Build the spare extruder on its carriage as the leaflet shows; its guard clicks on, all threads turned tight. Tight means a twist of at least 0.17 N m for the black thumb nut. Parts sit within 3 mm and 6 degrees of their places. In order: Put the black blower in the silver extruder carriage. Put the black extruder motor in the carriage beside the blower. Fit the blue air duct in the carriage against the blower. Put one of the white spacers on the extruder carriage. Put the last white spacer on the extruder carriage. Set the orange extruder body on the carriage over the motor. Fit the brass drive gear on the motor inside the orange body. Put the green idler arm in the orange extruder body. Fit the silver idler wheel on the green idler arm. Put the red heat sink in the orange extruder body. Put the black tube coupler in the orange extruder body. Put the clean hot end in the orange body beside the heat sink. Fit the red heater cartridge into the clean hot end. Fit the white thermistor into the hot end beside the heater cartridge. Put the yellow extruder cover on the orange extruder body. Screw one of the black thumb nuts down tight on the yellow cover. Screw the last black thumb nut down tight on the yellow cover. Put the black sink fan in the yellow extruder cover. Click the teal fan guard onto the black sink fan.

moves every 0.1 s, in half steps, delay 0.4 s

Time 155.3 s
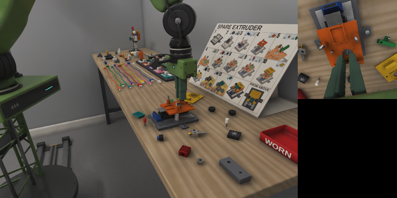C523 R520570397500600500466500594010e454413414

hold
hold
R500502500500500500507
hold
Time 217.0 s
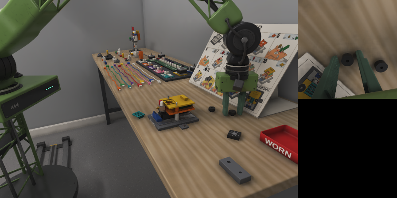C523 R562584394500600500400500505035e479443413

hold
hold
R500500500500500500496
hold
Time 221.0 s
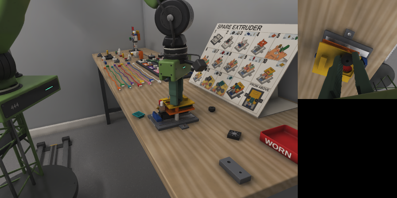C523 R515567385500600500442500418021e450411407

R500502500501580502500
R500502500501580502500
R500502500501582502500
R500502500501582502500
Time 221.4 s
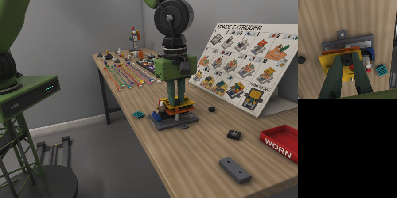C523 R515567385501600501406501465020e450411407

R500502500501580502500
R500502500501580502500
R500502500501580502500
R500502500501580502500
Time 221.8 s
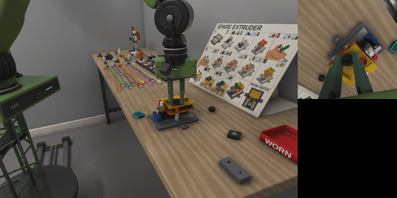C523 R516567385501600501403501526020e450411407

R500502500501580502500
R500502500501580502500
R500502500501582502500
R500502500501582502500
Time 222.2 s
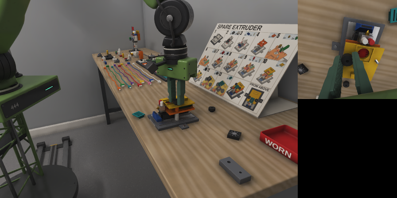C523 R516567385501600501436500577020e450411407

R500502500501580502500
R500502500501580502500
R500502500501580502500
R500502500501580502500
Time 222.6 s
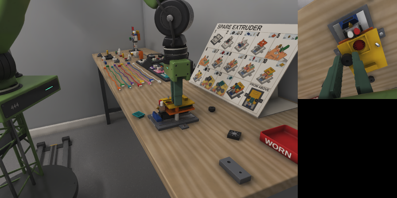C523 R516567385501600500493500600020e450411407

R500502500500582500500
R500502500500582500500
R500502500501580502500
R500502500500580500500
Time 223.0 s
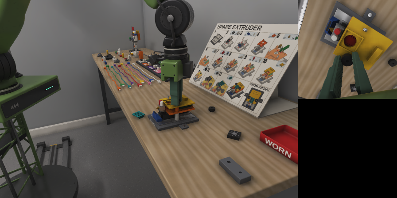C523 R516568385500600500551500586020e450411407

R500504500500580500500
R500504500501580502500
R500504500500580500500
R500504500500580500500
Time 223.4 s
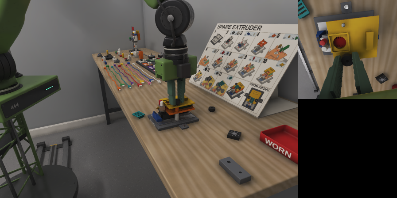C523 R516568385500600500591500540020e450411407

R500504500500580500500
R500504500500580500500
R500504500501580502500
R500504500501580502500
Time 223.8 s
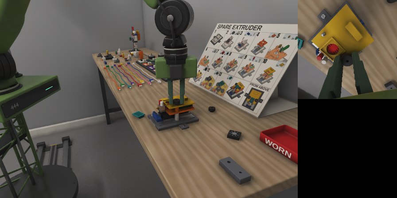C523 R515568385500600500598500480020e450411407

R500504500500580500500
R500504500500580500500
R500504500501580502500
R500504500500580500500
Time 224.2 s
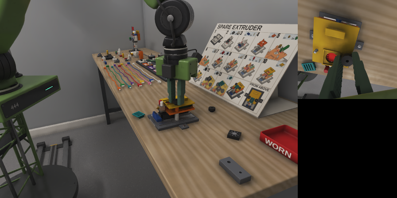C523 R515568385500600500569500427020e450411407

R500504500500568500500
R500504500500536500500
R500504500500510500500
hold
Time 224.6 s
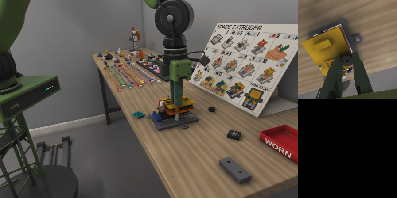C523 R515568385500600500514500401020e450411407

hold
R500502500500466500510
R500502500500430500509
R500500500500418500500
